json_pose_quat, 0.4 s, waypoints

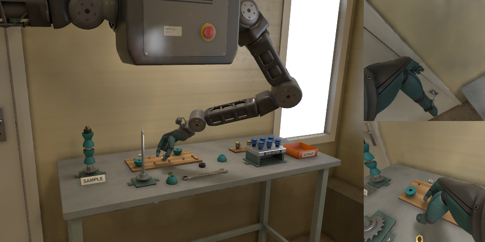R 289 -62 65, -7 49 -87, 99 14 0, 27, tips 15 18 124, 15 77 126, 6 44 74, -10 40 66. L 456 444 598, 0 0 -100, -100 0 0, 96, tips 15 12 123, 21 -106 124, 4 -106 125, -13 -107 122. Base. Camera -863 361 509, 89 -40 -23, -41 -91 1
{"right": {"position": [0.289, -0.062, 0.065], "rotation": [0.194, -0.634, -0.730, -0.166], "gripper": 0.027, "thumb": [0.015, 0.018, 0.124], "index": [0.015, 0.077, 0.126], "middle": [0.006, 0.044, 0.074], "ring": [-0.010, 0.040, 0.066]}, "left": {"position": [0.456, 0.444, 0.598], "rotation": [0.000, 0.707, -0.707, 0.000], "gripper": 0.096, "thumb": [0.015, 0.012, 0.123], "index": [0.021, -0.106, 0.124], "middle": [0.004, -0.106, 0.125], "ring": [-0.013, -0.107, 0.122]}, "base": [0.000, 0.000, 0.000]}

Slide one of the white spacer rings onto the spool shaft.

{"right": {"position": [0.347, -0.134, 0.056], "rotation": [0.155, -0.774, -0.579, -0.205], "thumb": [0.015, 0.018, 0.125], "middle": [0.006, 0.043, 0.074]}}
